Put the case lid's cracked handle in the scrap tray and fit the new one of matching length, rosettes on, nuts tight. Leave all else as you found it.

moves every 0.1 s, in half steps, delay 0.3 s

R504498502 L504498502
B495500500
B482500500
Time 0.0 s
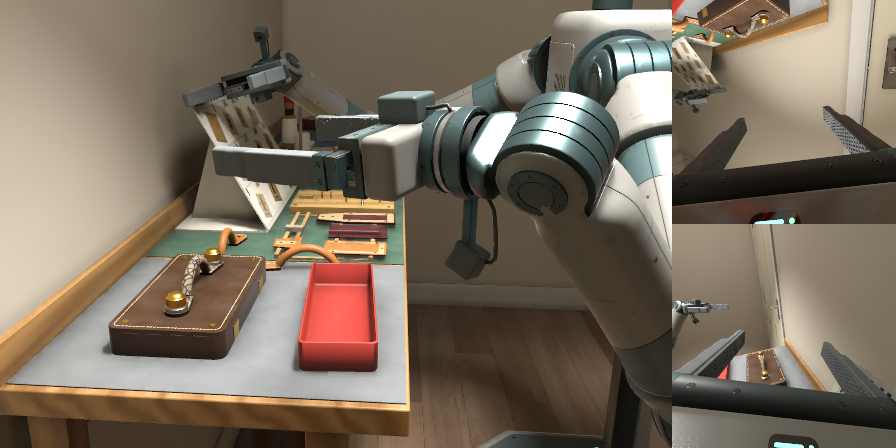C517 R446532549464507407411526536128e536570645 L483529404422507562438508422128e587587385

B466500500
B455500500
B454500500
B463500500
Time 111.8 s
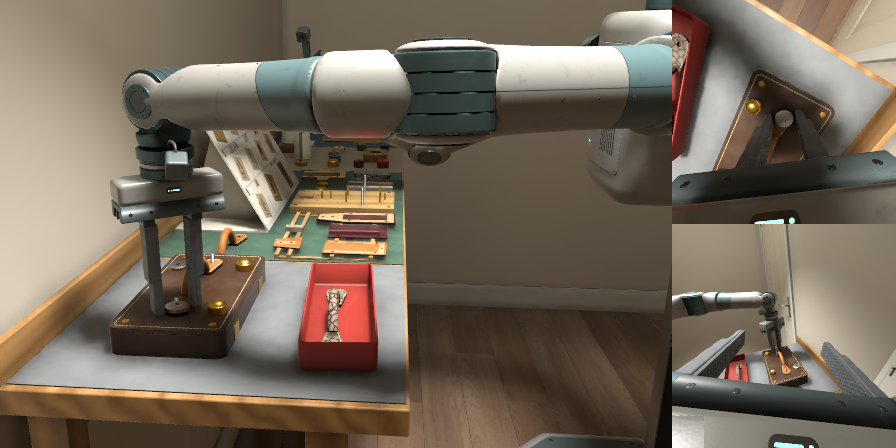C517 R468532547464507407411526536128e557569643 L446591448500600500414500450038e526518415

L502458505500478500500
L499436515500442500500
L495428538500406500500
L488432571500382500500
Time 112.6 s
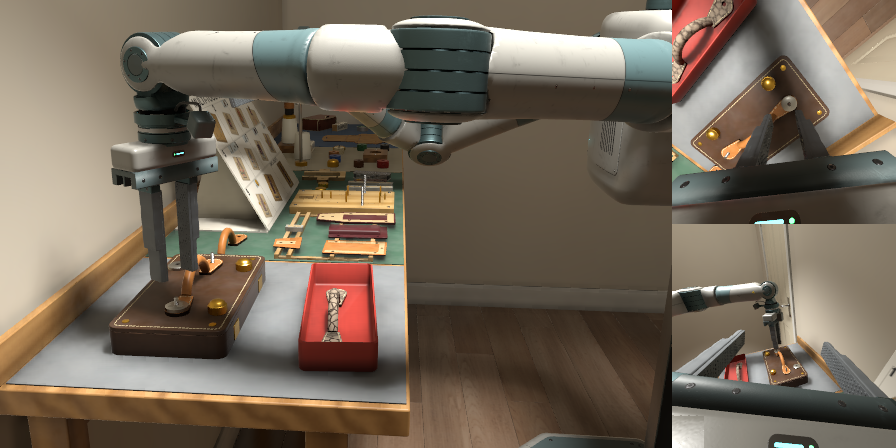C517 R468532546464507407411526536128e557569643 L444579456500600500453500412038e523512422

L476514631500368500500
L479536616500366500500
L484552592500378500500
L491558559501398503500
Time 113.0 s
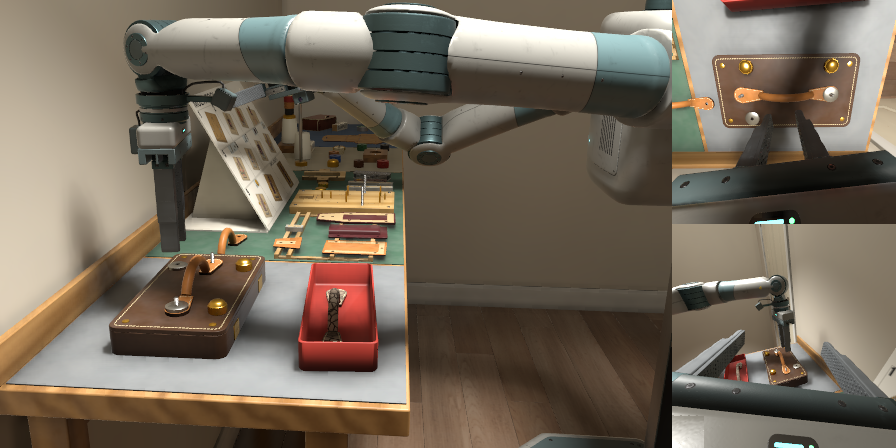C517 R467532547464507407411526536128e557569643 L441578474500600500513500401038e518510434

L497548530501428503500
L500530512
hold
L502504501500494500500
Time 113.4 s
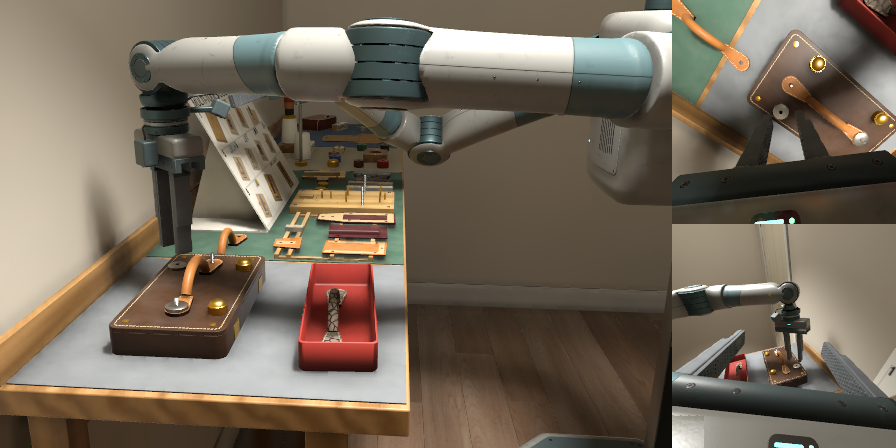C517 R467532547464507407411526536128e557569643 L438586488500600500568500427038e514514449

hold
L503498499
hold
L504502500
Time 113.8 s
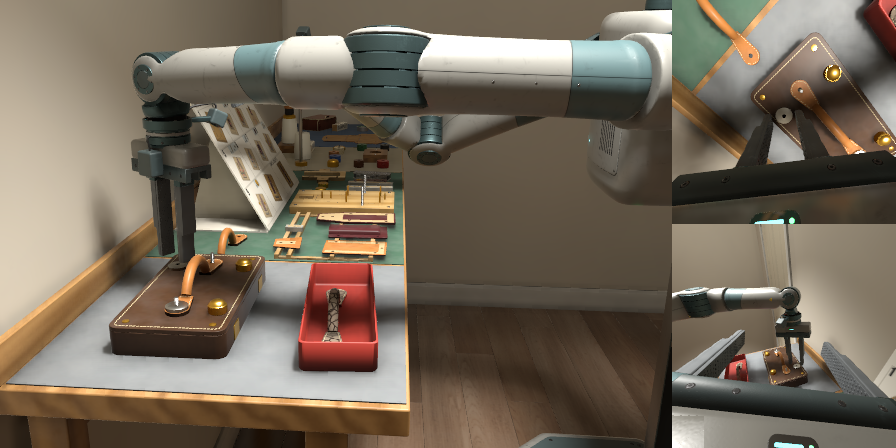C517 R468532547464507407411526536128e557569643 L437588489500600500577500436038e514516450

L504512500
L504520500
L503522499
L503516499
L503508499
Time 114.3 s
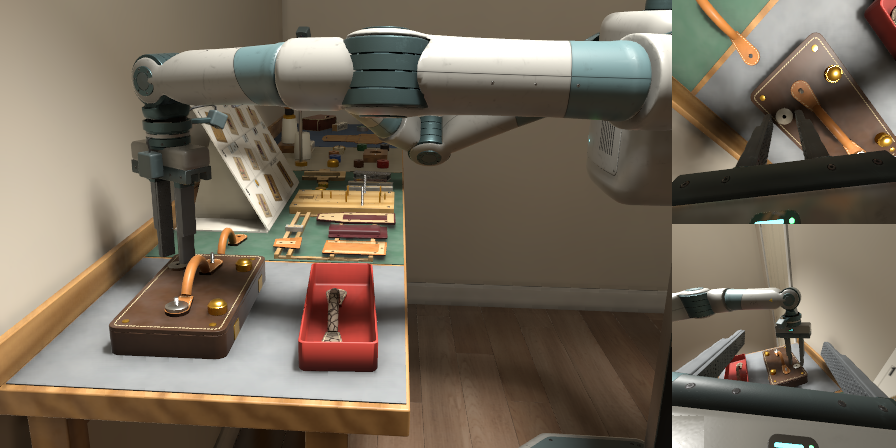C517 R468532547464507407411526536128e557569643 L438590489500600500577500436038e514517450

hold
hold
L503498499500500500462
hold
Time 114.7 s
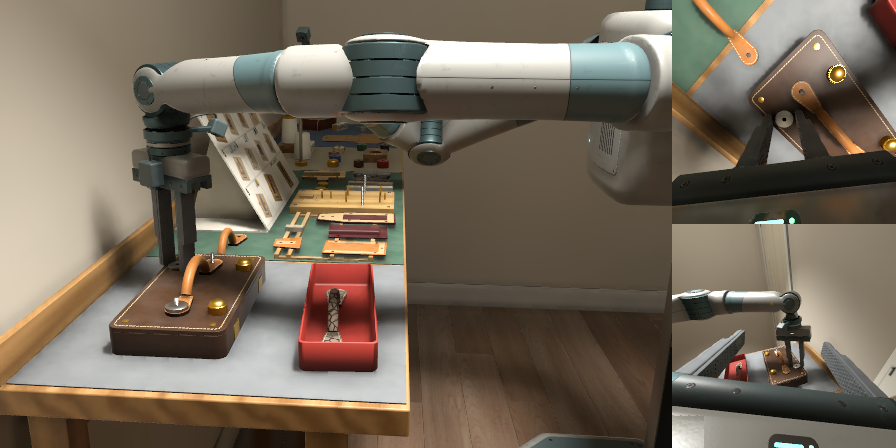C517 R468532547464507407411526536128e557569643 L438592489500600500577500436038e514518450

hold
hold
hold
hold
L503492499500486500500
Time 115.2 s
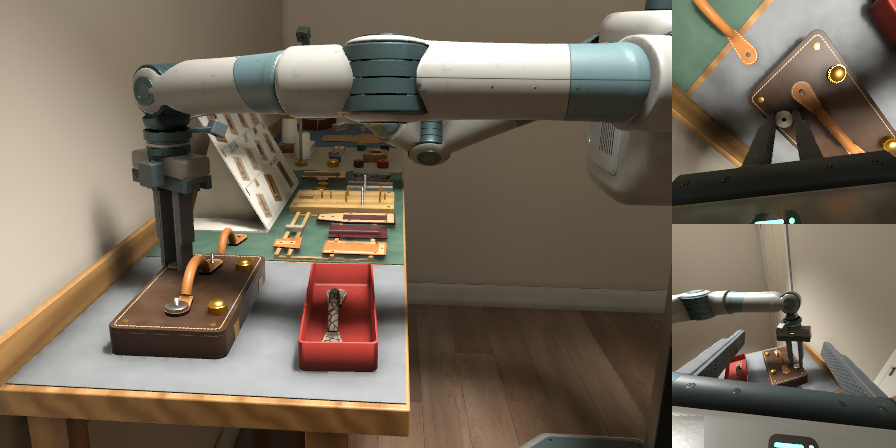C517 R468532547464507407411526536128e557569643 L438592489500600500577500436028e514518450

L503484499500472500500
L504472500500458500500
L509464500500454500500
L521458503500452500500
L534458505500452500500
L548468508500452500500
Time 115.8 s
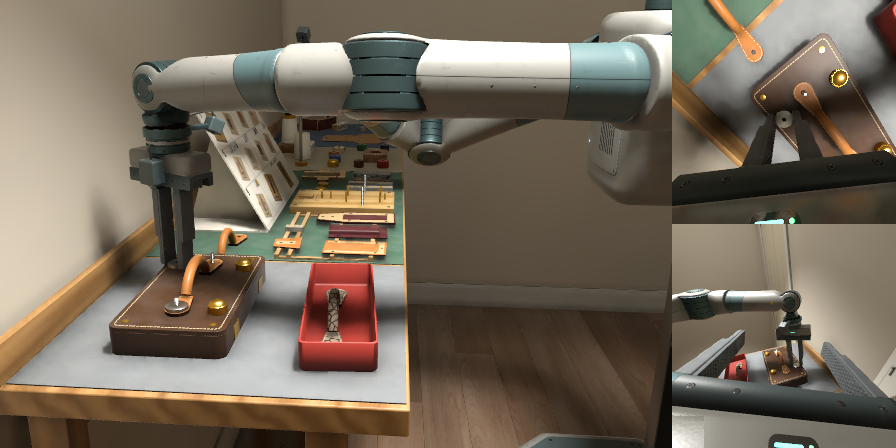C517 R467532547464507407411526536128e557569643 L438590489500600500585500447028e514516450

L559478509500452500500
L559490509501452498500
L552500508501454498500
L538506505501460498500
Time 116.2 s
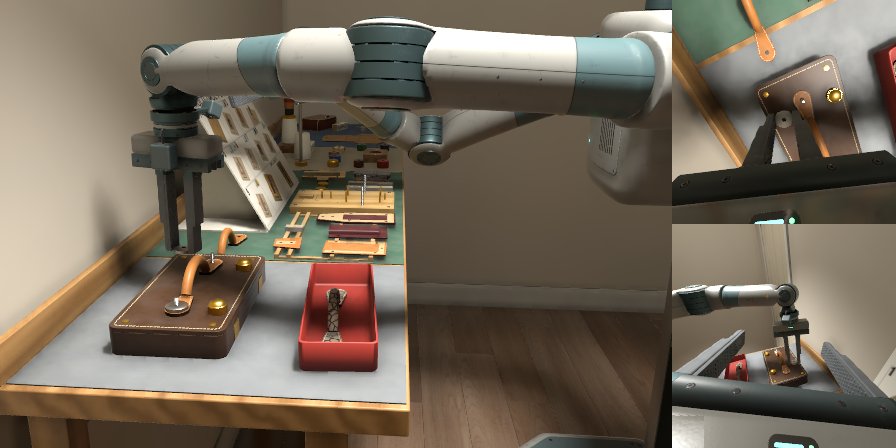C517 R468532547464507407411526536128e557569643 L441585490500600500595500468028e515513445

L527508506501470498500
L514506503500480500500
L508504502
L504500500500496500500
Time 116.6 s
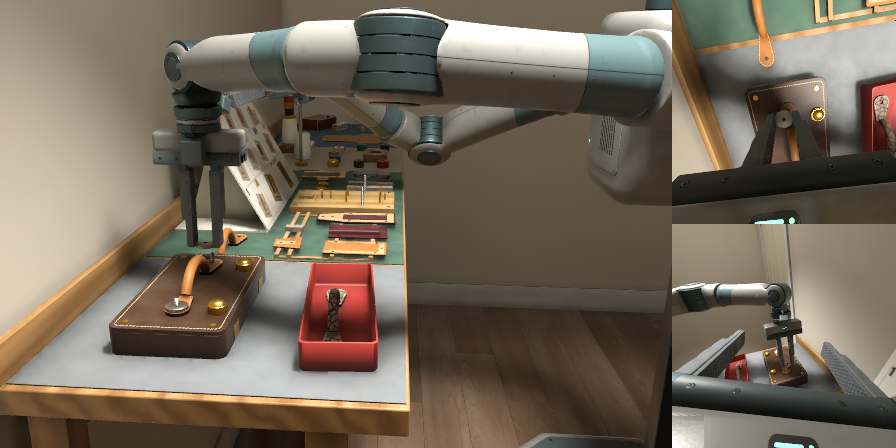C517 R468532547464507407411526536128e557569643 L449584491500600500600500492028e517511439

hold
L503498499
hold
hold
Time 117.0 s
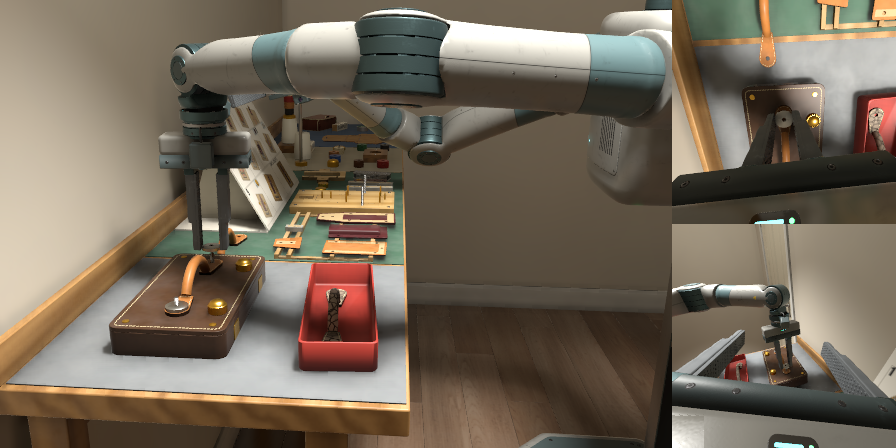C517 R468532547464507407411526536128e557569643 L451586492500600500600500500028e517512438

L503500499
L503504499
L503510499
L503514499
L503518499
L503522499
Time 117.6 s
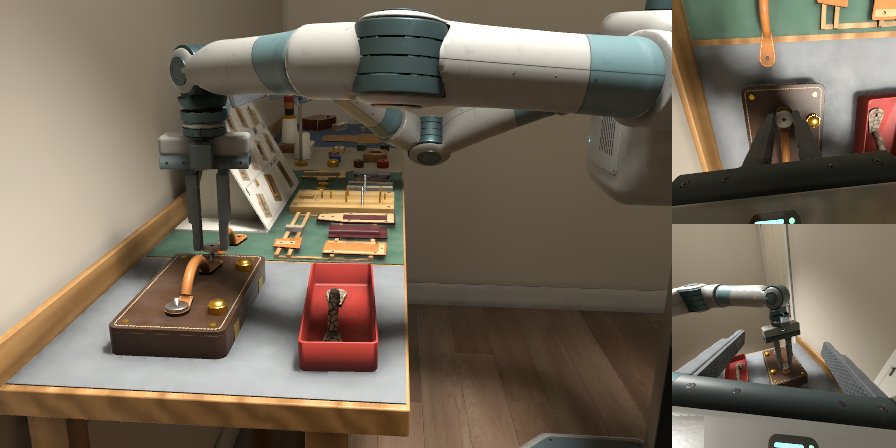C517 R468532547464507407411526536128e557569643 L451586491500600500600500500028e517512438

L503520499
L503516499
hold
L503504499
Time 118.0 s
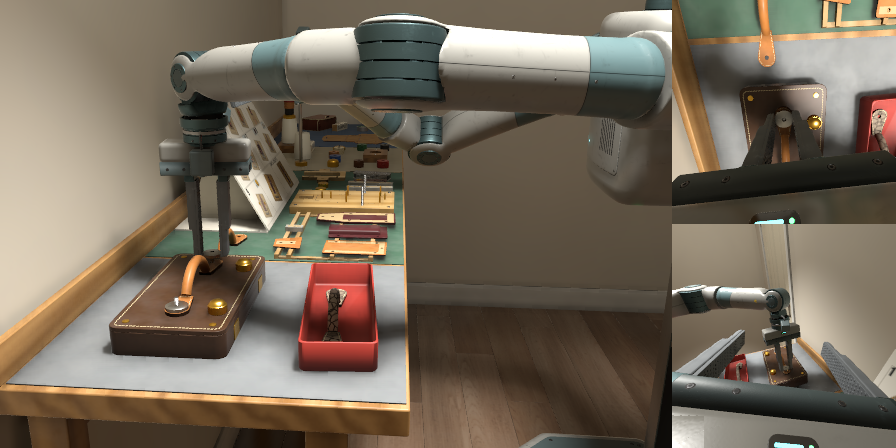C517 R468532547464507407411526536128e557569643 L451589491500600500600500500028e517514438

hold
hold
hold
hold
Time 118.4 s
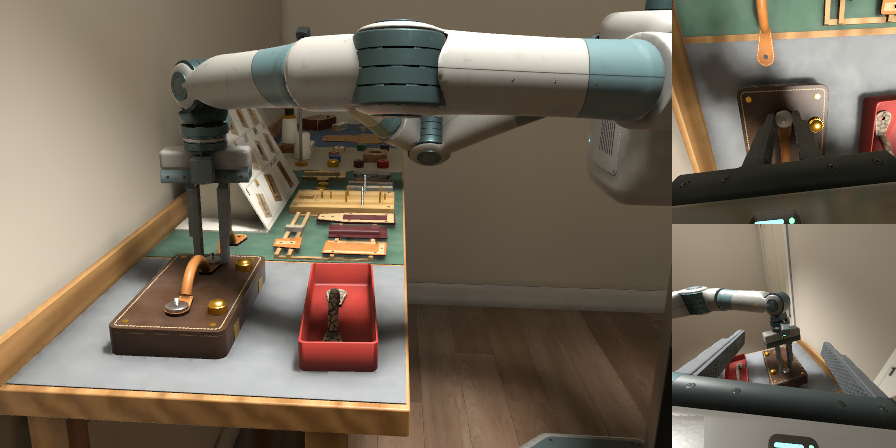C517 R468532547464507407411526536128e557569643 L451591491500600500600500500028e517514438

L503498499500500500510
hold
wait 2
L502490501
L502478501
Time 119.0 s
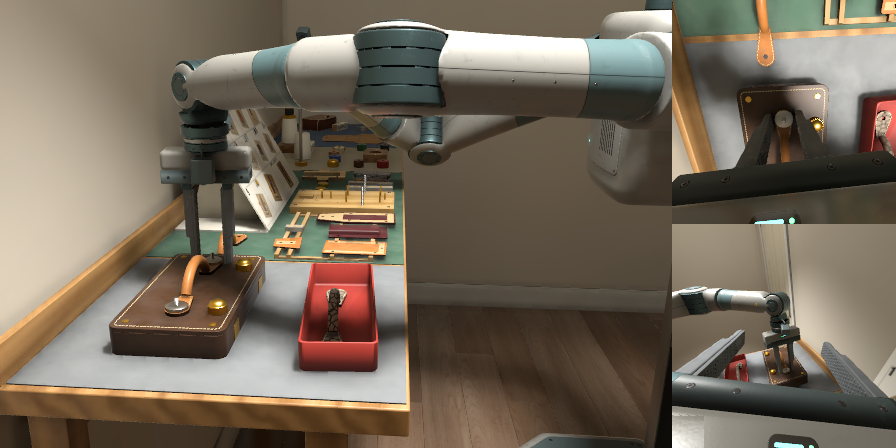C517 R467532547464507407411526536128e557569643 L451591491500600500600500500038e517514437

L510466499500490500496
L525458491500470500500e507474483
L546464482500452500500e514470462
L567476473500440500500
L570492472500442500500
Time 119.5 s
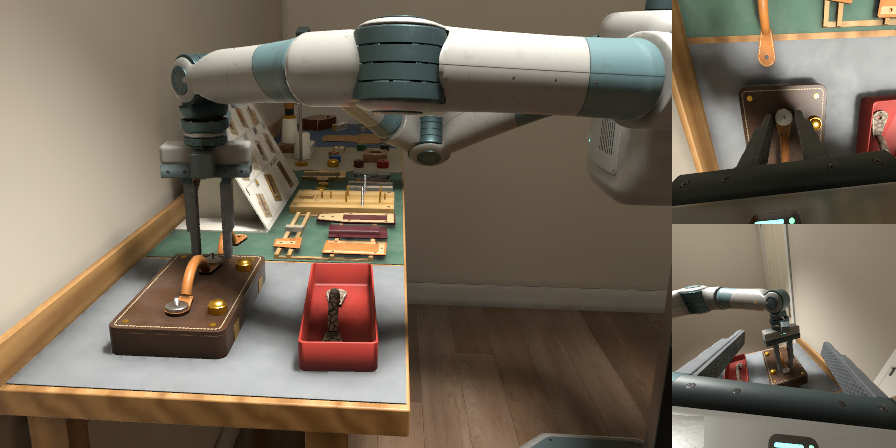C517 R467532547464507407411526536128e557569643 L452587491500600500600500505034e517512436

L560508478500450500500
L540512485500466500500
L522510494501480498500
L511504497
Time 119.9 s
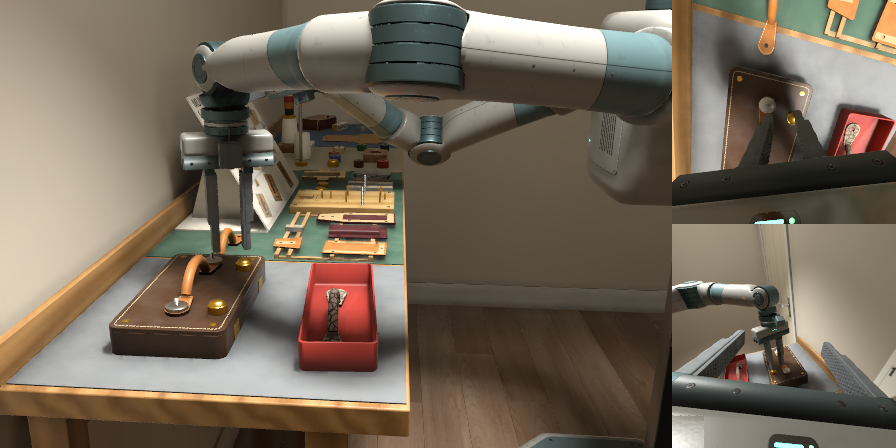C517 R468532547464507407410526536128e557569643 L460585488499600500595501531034e520509429

hold
hold
hold
hold
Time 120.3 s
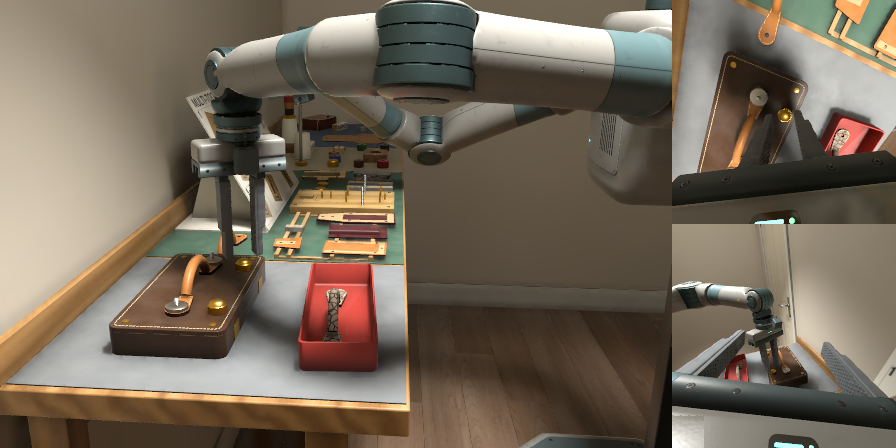C517 R467532547464507407411526536128e557569643 L463587487500600500591500542034e522509425

L504512502
L504524502
L505532503498502499500
L504528502
L504518502499502502500
L502510501
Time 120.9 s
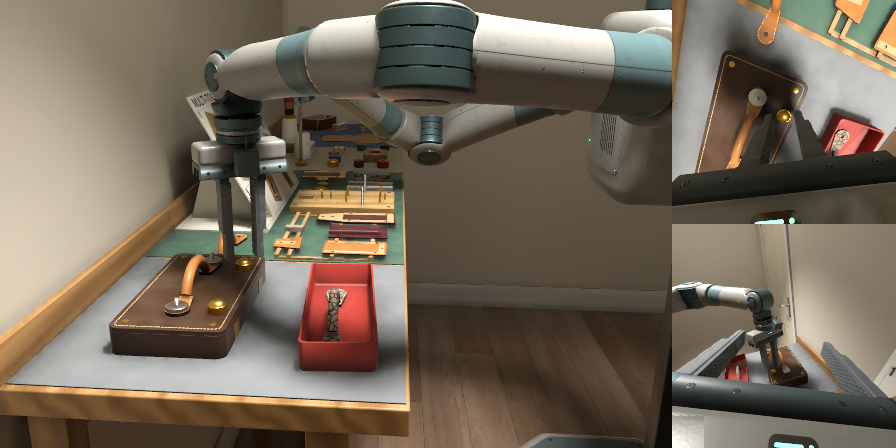C517 R468532547464507407411526536128e557569643 L464589487500600500591500542034e522510425

hold
L503500499500500500466
hold
hold
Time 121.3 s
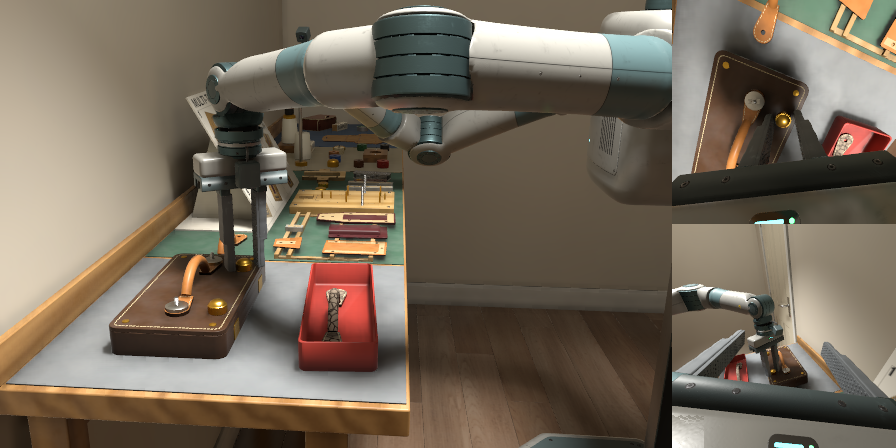C517 R467532547464507407411526536128e557569643 L464592487500600500591500541034e521511425

hold
hold
hold
L503490499500496500500
L500482500500492500500
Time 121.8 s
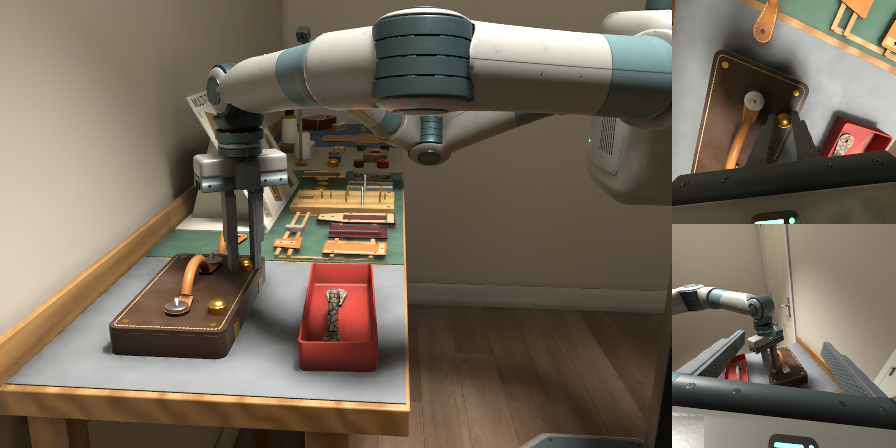C517 R468532547464507407411526536128e557569643 L464592487500600500591500541024e521512425

L492464502500486500500
L480450507500484500500
L455452519500484500500
L434464525500484500500
L433486527499486502500
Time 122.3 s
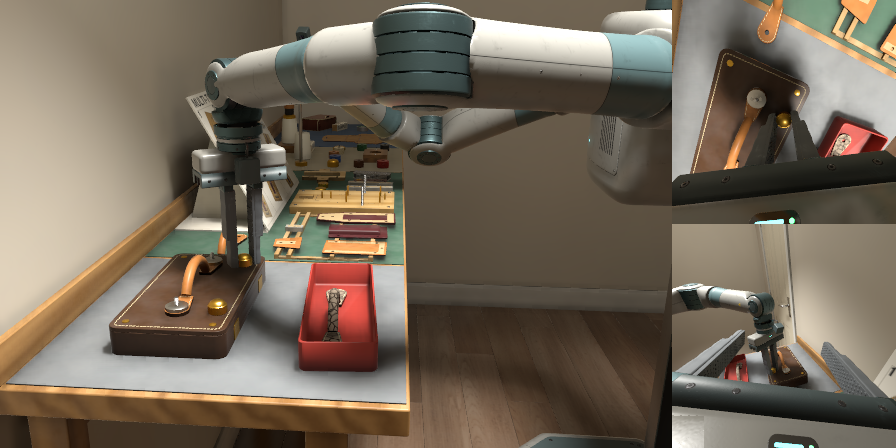C517 R468532547464507407411526536128e557569643 L463588487500600500589500546024e521510426

L446502520499490502500
L469506510
L486504504
hold
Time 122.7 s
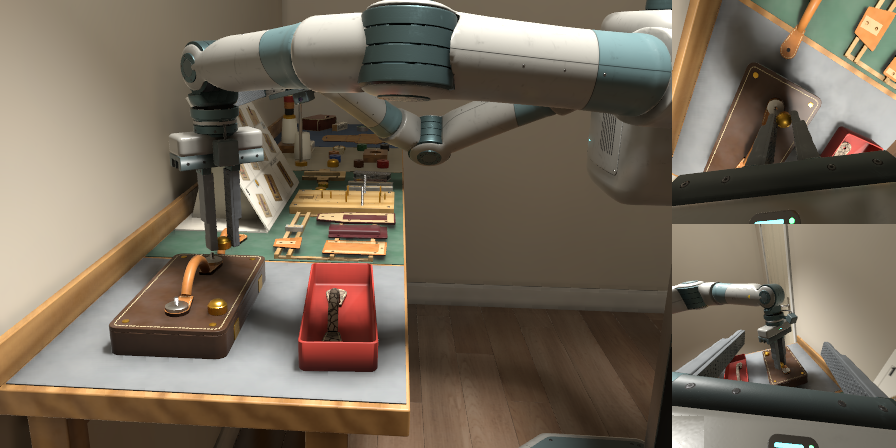C517 R467532547464507407411526536128e557569643 L454585491501600500585499553024e519509433

hold
hold
L498502499
L498504499
L499508497
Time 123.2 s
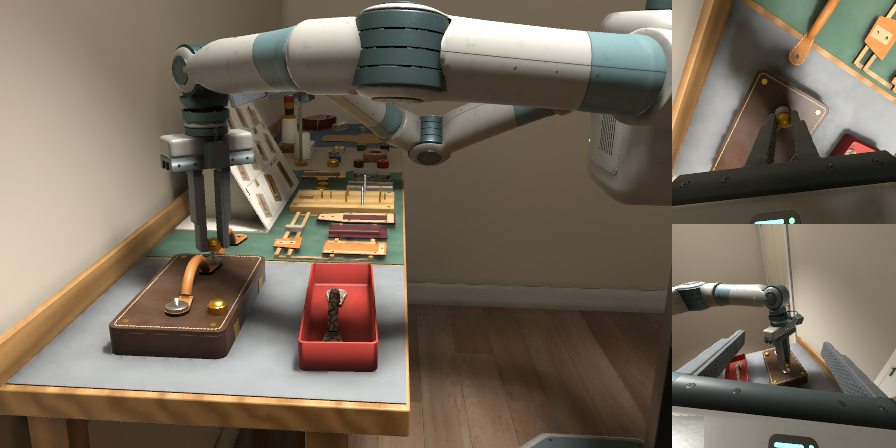C517 R468532547464507407411526536128e557569643 L451586491500600500584500554024e517510438

L501512498502502501500
L501514498
L501512498
L501508498
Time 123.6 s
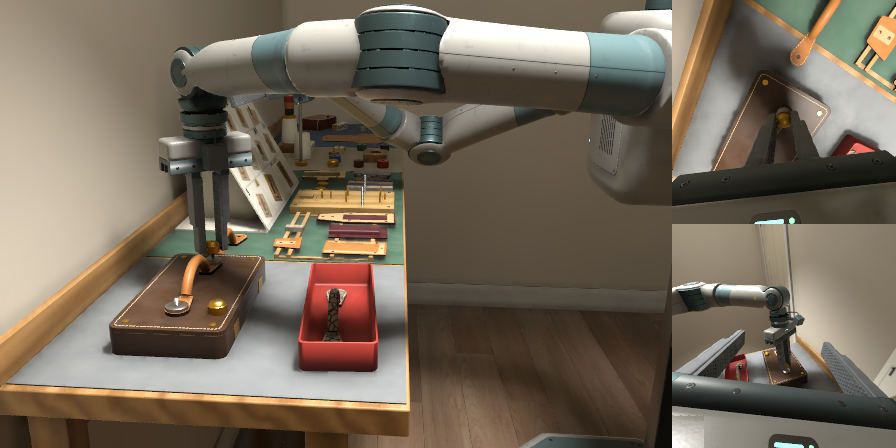C517 R468532547464507407411526536128e557569643 L450587491500600500584500554024e517511438

hold
hold
L501500498500546500500
L501502498500592500500
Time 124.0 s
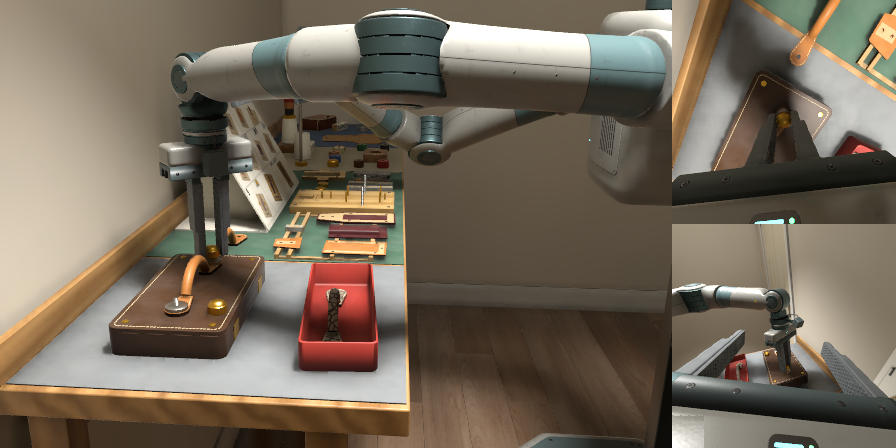C517 R468532547464507407411526536128e557569643 L450588491500600500585500553024e517512438

L501502498500632500500
L501502498500650500500
L501502498500656500500
L501502498499658502500
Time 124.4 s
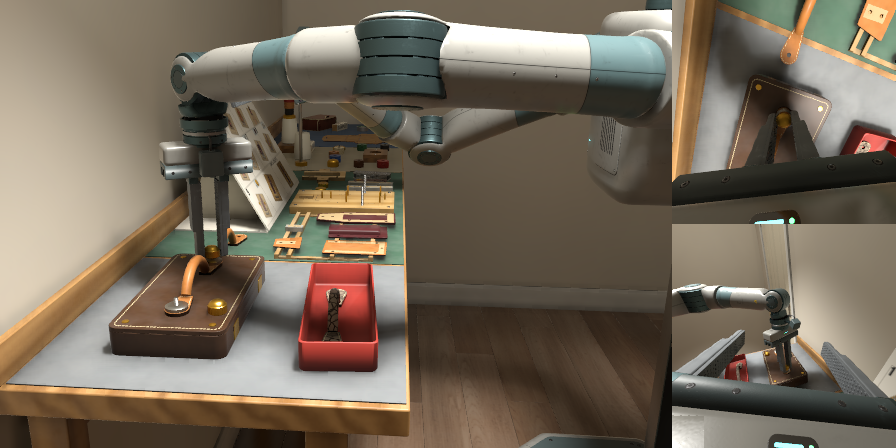C517 R468532547464507407411526536128e557569643 L450588491500600500595500530024e517512438

L501502498499658502500
L501502498499658502500e500504504
L501502498500658500500
L501502498500658500500
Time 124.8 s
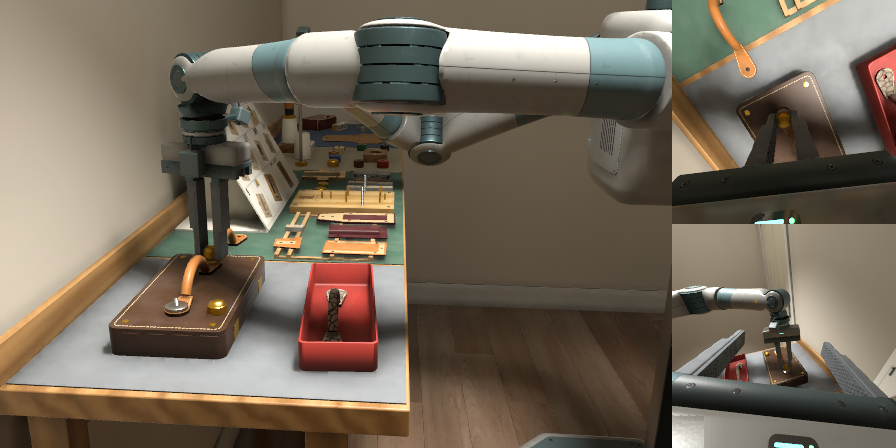C517 R468532547464507407411526536128e557569643 L450589491500600500582500443024e517514438

L501502498500660500500
L501502498501660503500
L501502498502660501500
L501502498502658501500
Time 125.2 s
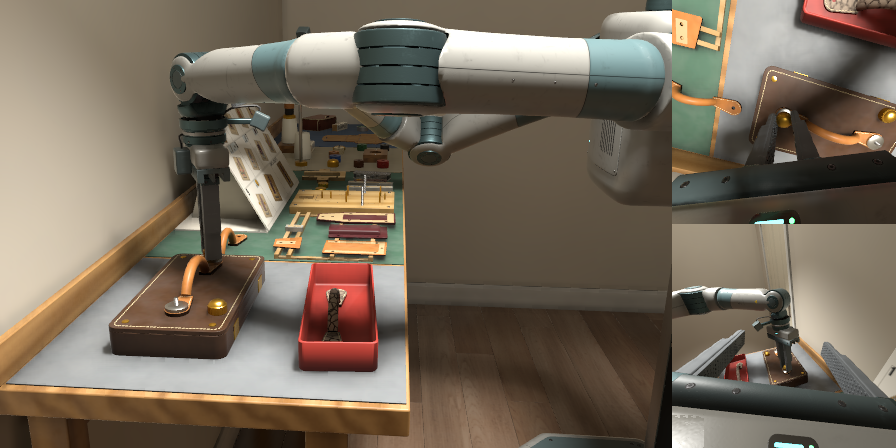C517 R468532547464507407411526536128e557569643 L450589491501600500513500401024e517514438

L501502498500658500500
L501500498500658500500
L501500498500658500500
L501502498502660501500
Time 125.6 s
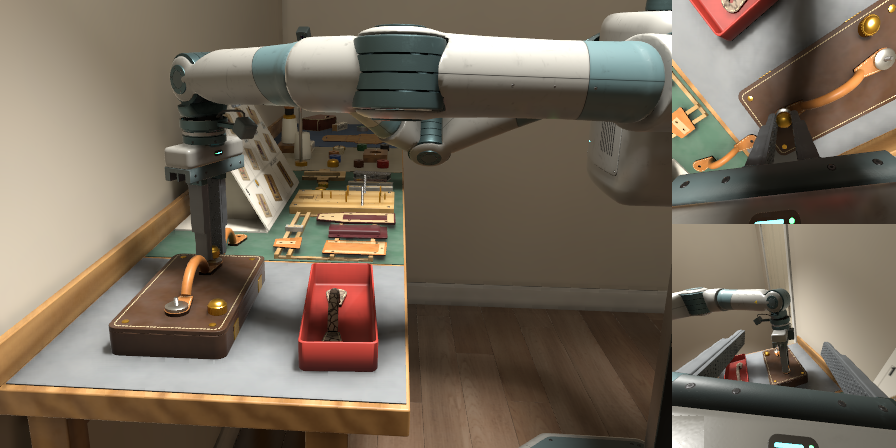C517 R468532547464507407411526536128e557569643 L450589491500600500444500417024e517515438

L501502498502660501500
L501502498500660500500
L501502498500658500500e497506510
L501500498499658502500
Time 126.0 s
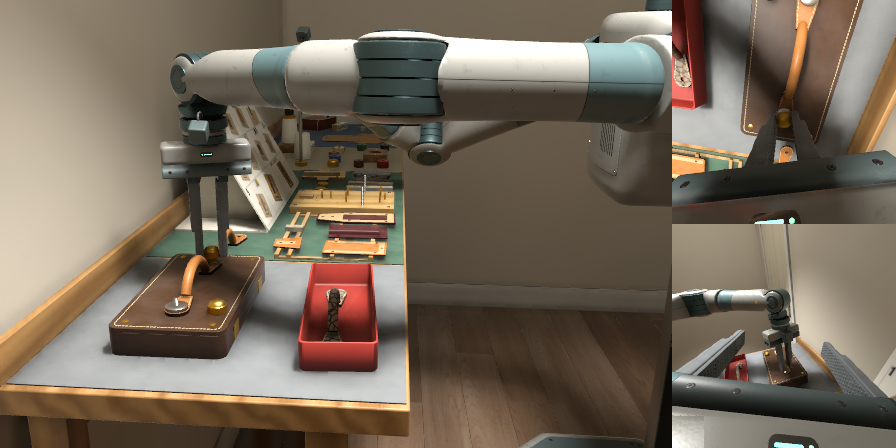C517 R468532547464507407411526536128e557569643 L450589491500600500401500486024e517517437

L501500498499658502500
L501502498499658502500
L501502498500658500500
L501502498500660500500
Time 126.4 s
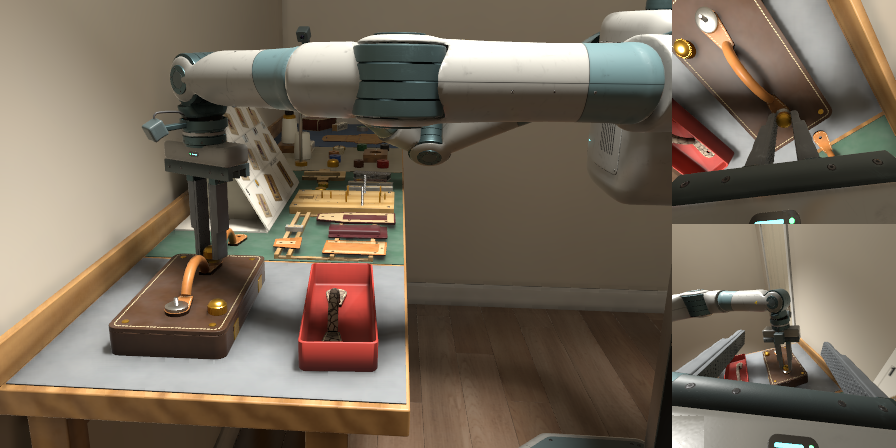C517 R468532547464507407411526536128e557569643 L450589491500600500423500564024e517517437

L501502498500660500500
L501500498502652501500
L501500498502612501500
L501500498502568501500
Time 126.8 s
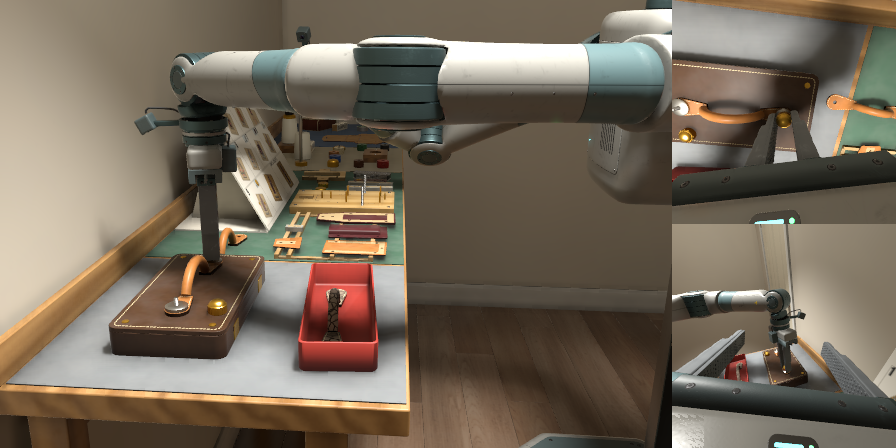C517 R468532547464507407411526536128e557569643 L450589491500600500495500600024e517518437

hold
hold
hold
hold
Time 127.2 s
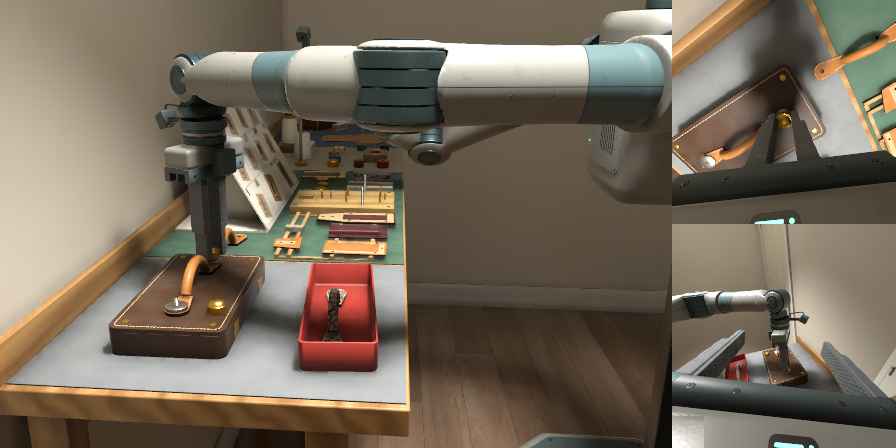C517 R468532547464507407411526536128e557569643 L450589491500600500551500586024e517519437

L501500498500454500510
L501500498500408500507e498494508
L503500499500368500500
L504496502500352500500
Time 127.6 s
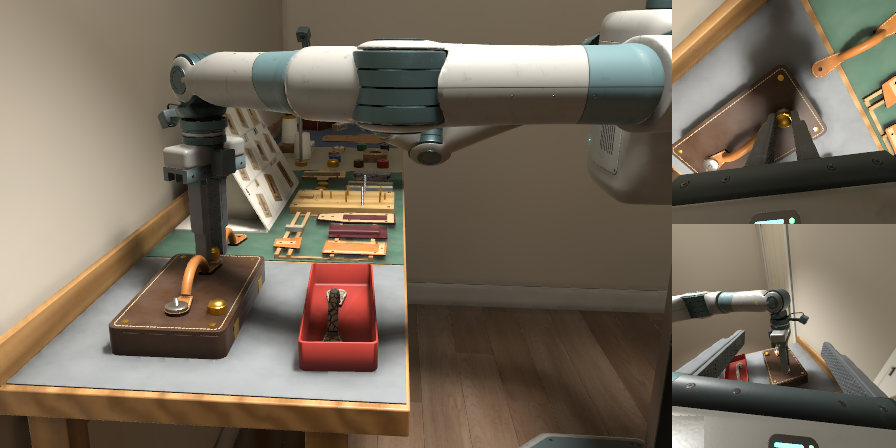C517 R468532547464507407411526536128e557569643 L450589491500600500553499585024e517519437

L504496500500344500500
L503498499500342500500
L503498499500342500500
L502498501500342500500
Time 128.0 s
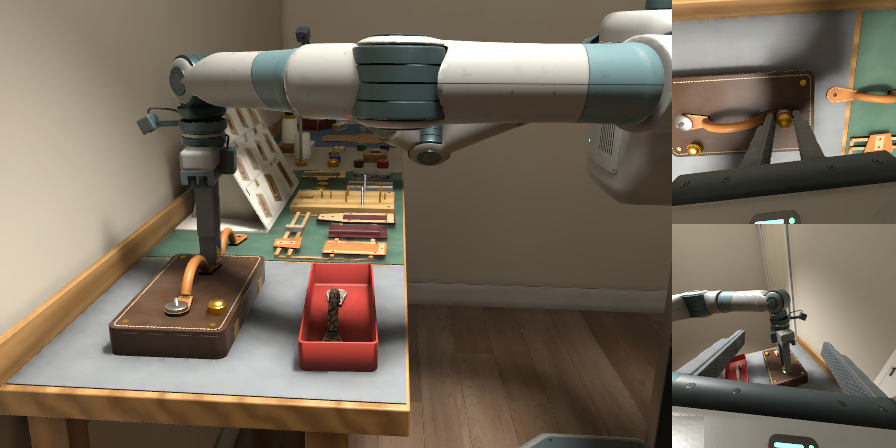C517 R468532547464507407411526536128e557569643 L450589491500600500490500600031e517518437

L502496501500342500500
L502496501500342500500
L503498499500342500500
L503498499500342500500
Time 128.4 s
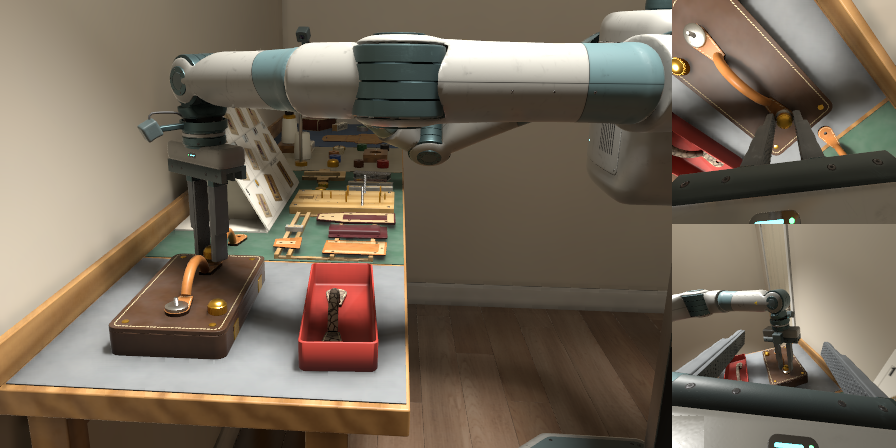C517 R468532547464507407411526536128e557569643 L450589491500600500414500551031e517517437

L503498499500342500500
L503498499500342500500e497492510
L503498499500342500500
L503496499500342500500
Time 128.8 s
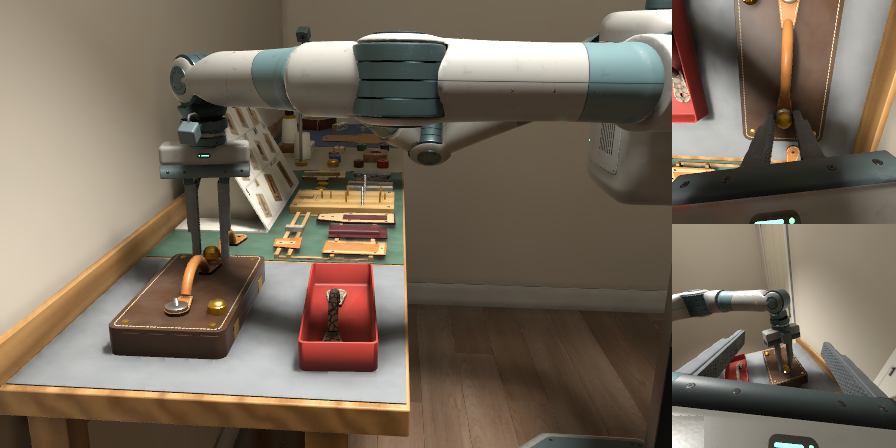C517 R468532547464507407411526536128e557569643 L450589491500600500402500480031e517517437

L503496499500342500500
L503498499500342500500
L502498501500342500500
L502498501500342500500
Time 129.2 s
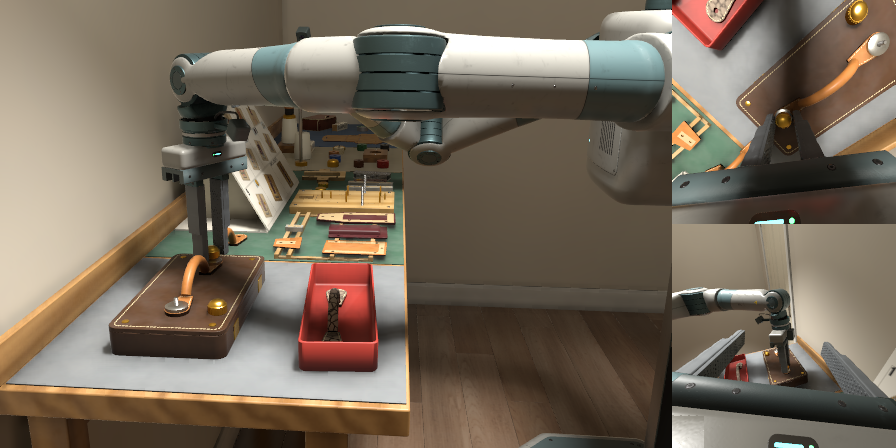C517 R468532547464507407411526536128e557569643 L450589491500600500449500414031e517515437

L502498501500342500500
L503496499500342500500
L503496499500342500500
L503496499500350500500
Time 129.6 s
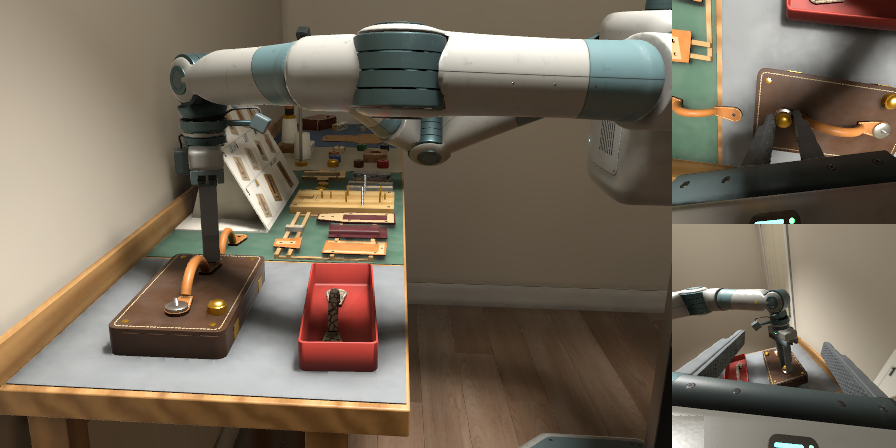C517 R468532547464507407411526536128e557569643 L450589491500600500540500408031e517515437

L503498499500388500500
L503498499500442500481
L503498499500516500500e497498510
L503498499500582500500
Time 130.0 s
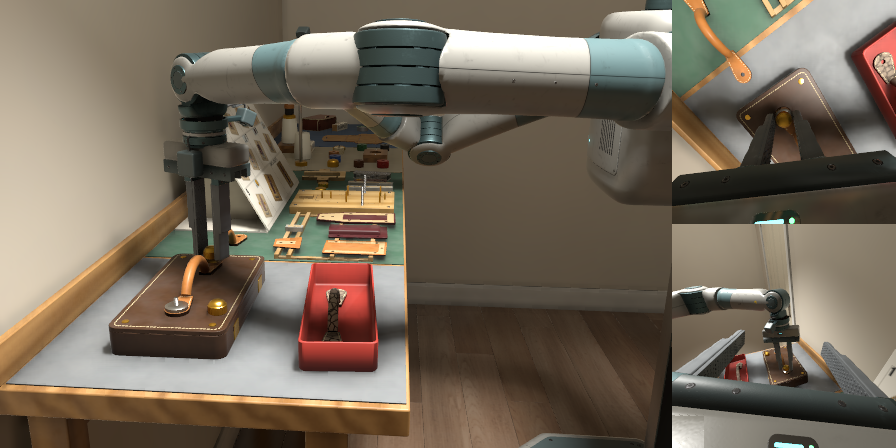C517 R468532547464507407411526536128e557569643 L450589491500600500590500457031e517514437

L503498499500626500500
L503498499500646500500
L503498499500654500500
L503498499500656500500
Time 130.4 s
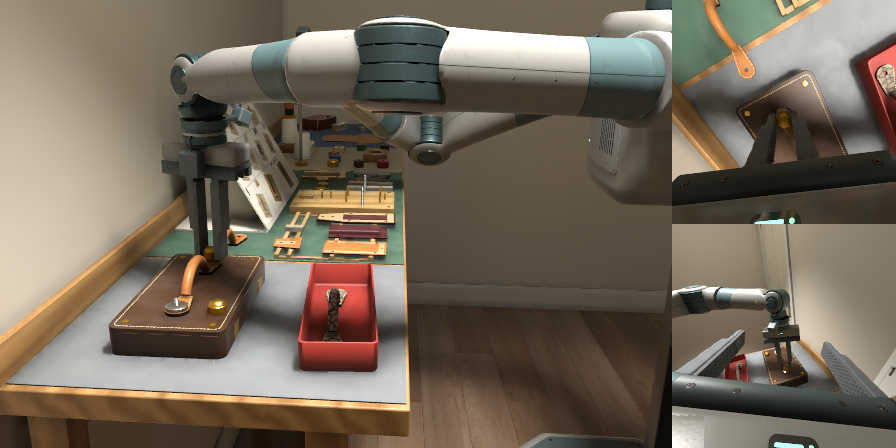C517 R468532547464507407411526536128e557569643 L450589491500600500582500443024e517514437

L503498499500658500500
L503498499499658502500
L503498499499658502500
L503498499500658500500
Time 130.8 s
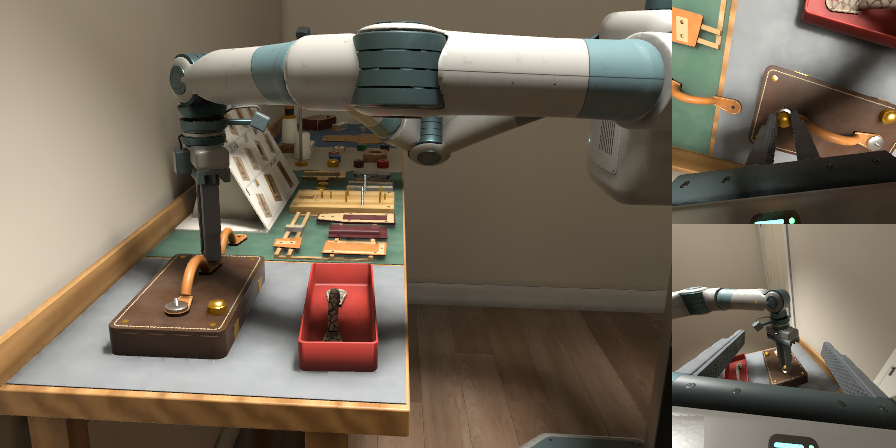C517 R467532547464507407411526536128e557569643 L450589491500600500525500403024e517515437

L504498497500658500500
L504498497500658500500
L504498497500658500500
L504498497500658500500e498502508
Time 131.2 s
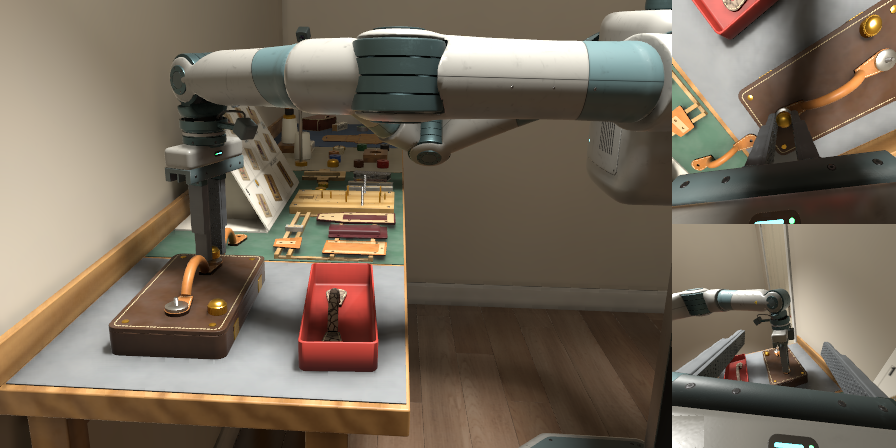C517 R468532547464507407411526536128e557569643 L450589492500600500445500417024e517516437

L502498496500658500500
L502498496500658500500
L502498496500658500500
L502498496500658500500
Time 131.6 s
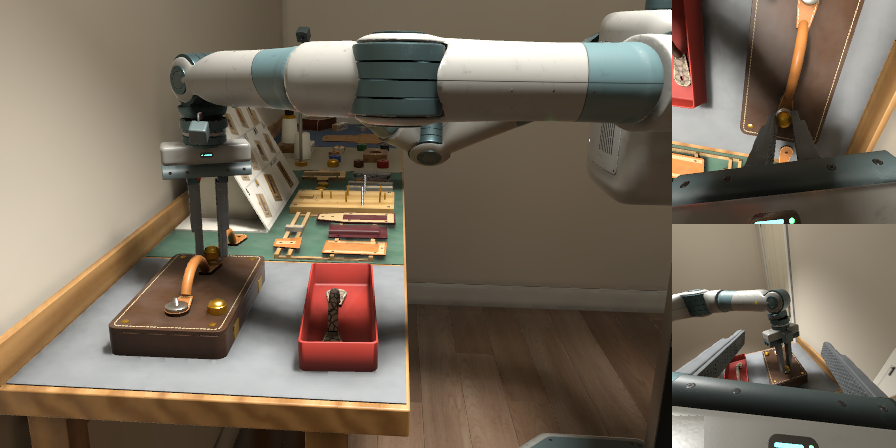C517 R468532547464507407411526536128e557569643 L450589492500600500401500485024e517517437

L502498496502658501500
L501498498502658501500
L501498498502658501500
L501498498501658503500
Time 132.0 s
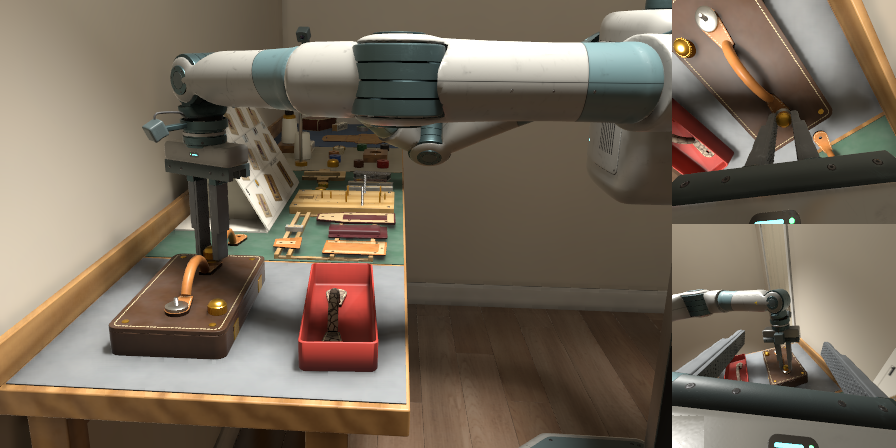C517 R468532547464507407411526536128e558569643 L451589492500600500423500564024e517517437

L501498498501658503500
L501498498501650503500
L501498498500612500500
L501498498500566500500
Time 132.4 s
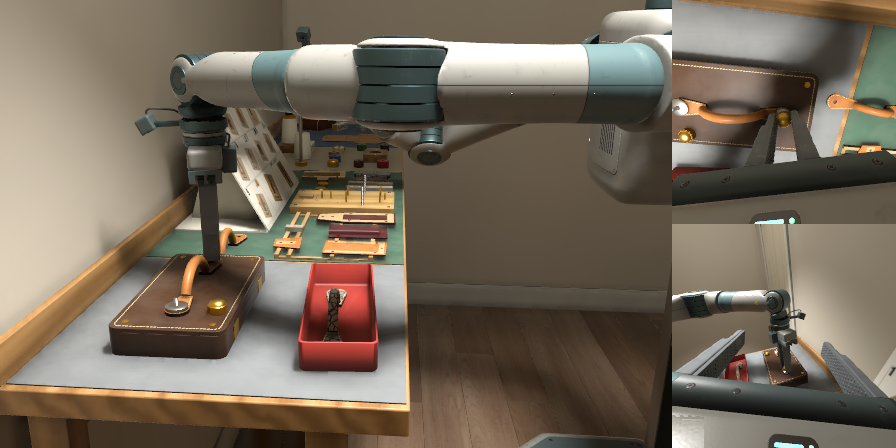C517 R468532547464507407411526536128e557569643 L451589491500600500496500600024e517518437

hold
hold
hold
hold
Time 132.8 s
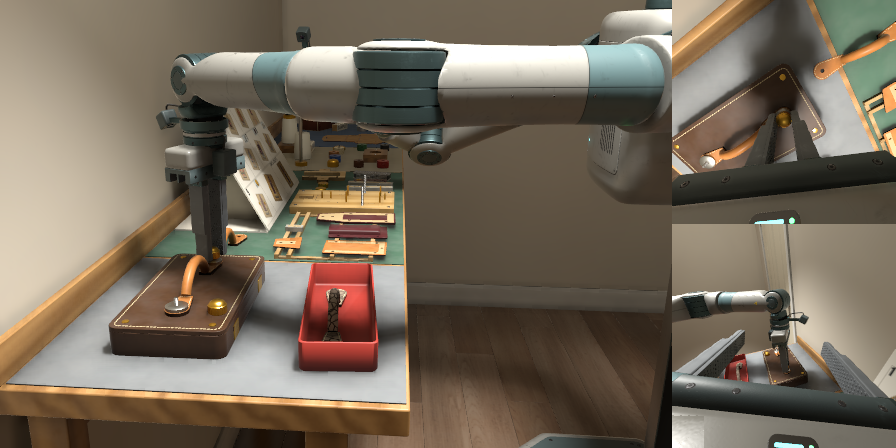C517 R468532547464507407411526536128e557569643 L451589491500600500550500586024e517519437

L501498498500454500510
L501498498500406500507e497494510
L500498500500366500500
L502498501500350500500
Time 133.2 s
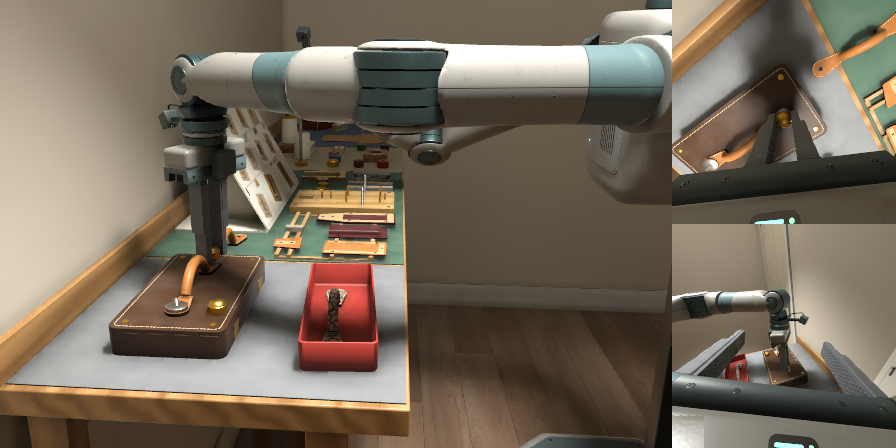C517 R468532547464507407411526536128e557569643 L451589491500600500550500587032e517519437

L504498502500346500500
L504498502500344500500
L503498499500342500500
L503498499500342500500
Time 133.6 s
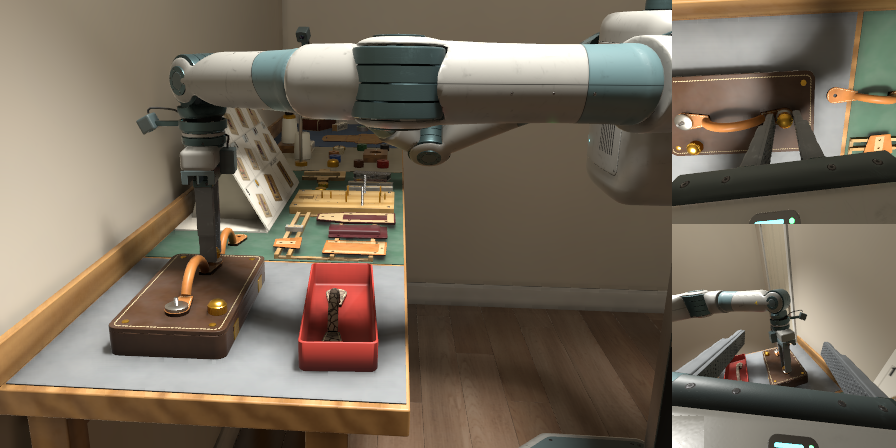C517 R468532547464507407411526536128e557569643 L450589491500600500489500599031e517518437

L503498499500342500500
L503496499500342500500
L503496499500342500500
L502498501500342500500e497496510
